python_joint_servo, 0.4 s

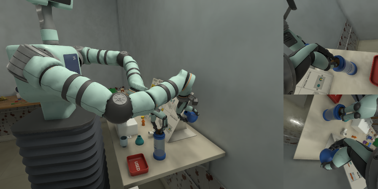R joints 55 32 -37 69 95 -94 -103, 603 -159 1093, 74 10 -67, -63 45 -63, 47, tips 13 9 105, 18 68 105, 3 69 106. L joints 91 2 -99 72 -144 62 -112, 447 -174 1052, 0 0 -100, -91 41 0, 5, tips 13 -29 104, 18 -47 105, 4 -46 105. Torso joints 441. Base. Camera 311 -740 1403, 11 95 -30, 99 -13 -4
right.servo_j([0.959, 0.560, -0.647, 1.204, 1.650, -1.642, -1.804])
right.gripper.move(0.047)
right.move_thumb(0.013, 0.009, 0.105)
right.move_index(0.018, 0.068, 0.105)
right.move_middle(0.003, 0.069, 0.106)
left.servo_j([1.587, 0.043, -1.727, 1.260, -2.512, 1.088, -1.961])
left.gripper.move(0.005)
left.move_thumb(0.013, -0.029, 0.104)
left.move_index(0.018, -0.047, 0.105)
left.move_middle(0.004, -0.046, 0.105)
torso.move(0.441)
base.move(0.000, 0.000, 0.000)

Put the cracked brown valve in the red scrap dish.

right.servo_j([0.958, 0.560, -0.647, 1.206, 1.650, -1.642, -1.803])
right.gripper.move(0.032)
right.move_thumb(0.015, 0.032, 0.101)
right.move_index(0.017, 0.054, 0.103)
right.move_middle(0.003, 0.060, 0.104)
left.servo_j([1.634, 0.058, -1.713, 1.339, -2.501, 1.105, -1.964])
left.gripper.move(0.000)
left.move_thumb(0.014, -0.037, 0.101)
left.move_index(0.017, -0.042, 0.103)
left.move_middle(0.004, -0.043, 0.103)
